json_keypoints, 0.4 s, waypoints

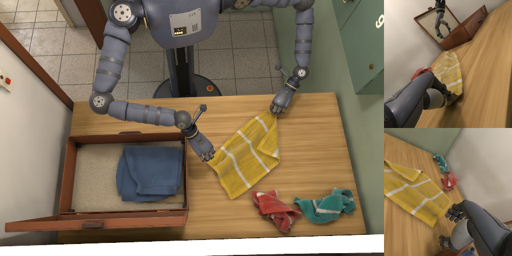R 548 -41 151, 0 0 -100, 85 53 0, 45, tips 15 17 124, 21 77 125, 4 77 125, -12 78 122, -27 80 109. L 409 352 41, 18 -24 -95, -58 76 -30, 0, tips 11 -52 122, 20 -42 122, 1 -53 127, -13 -47 121, -27 -49 110. Base. Camera 900 -164 1402, -35 7 -94, 26 97 -2
{"right": {"points": [547.7, -40.7, 270.8, 520.3, -58.3, 150.8, 575.4, -23.7, 150.8], "thumb": [14.9, 17.1, 124.2], "index": [20.9, 77.4, 125.4], "middle": [3.8, 76.9, 125.4], "ring": [-12.3, 77.9, 121.7], "little": [-27.5, 79.7, 109.3]}, "left": {"points": [387.0, 380.0, 155.7, 402.8, 359.3, 38.1, 414.4, 344.1, 44.1], "thumb": [11.1, -52.0, 122.0], "index": [20.4, -42.2, 122.5], "middle": [1.0, -52.8, 126.9], "ring": [-12.5, -46.8, 121.4], "little": [-27.2, -48.7, 109.5]}, "base": [0.0, 0.0, 0.000]}

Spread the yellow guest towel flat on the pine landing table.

{"right": {"points": [552.2, -45.0, 253.6, 525.2, -63.4, 133.6, 579.5, -27.3, 133.6], "thumb": [14.6, 16.5, 124.2], "index": [21.0, 77.7, 125.3], "middle": [3.8, 76.8, 125.5], "ring": [-12.7, 77.5, 121.8], "little": [-27.9, 80.2, 109.2]}, "left": {"points": [378.3, 393.4, 136.9, 397.0, 368.3, 20.6, 408.2, 353.2, 27.4], "thumb": [20.8, -88.2, 97.8], "index": [18.5, -24.7, 112.1], "middle": [5.7, -35.8, 118.0], "ring": [-12.5, -47.4, 121.4], "little": [-27.1, -49.5, 109.5]}, "base": [-0.2, 0.0, 0.000]}
